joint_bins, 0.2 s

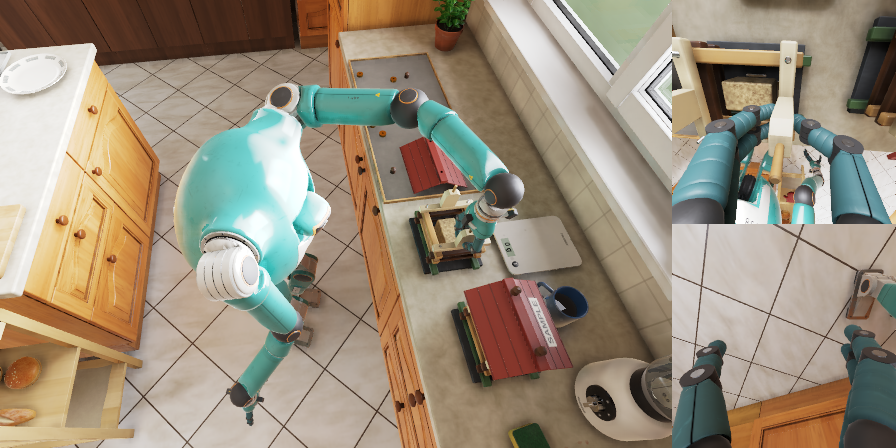R joints 34 1 143 67 164 53 -35, 2 -435 414, 0 0 -100, 0 100 0, 126, tips 0 -75 146, 12 74 147, -12 74 147. L joints 116 25 -82 54 -75 96 -19, 553 -1 1046, -2 6 -100, 31 -95 -6, 12, tips 0 15 145, 12 -14 146, -12 -14 146. Torso joints 466. Base. Camera 307 -484 1866, -9 49 -86, 98 18 0

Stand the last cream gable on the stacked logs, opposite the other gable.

128 128 128 128 128 128 128 255 128 128 128 128 128 128 128 128 128 127 127 127 129 127 126 130 1 128 128 128 128 128 128 128 128 128 128 128 128 128
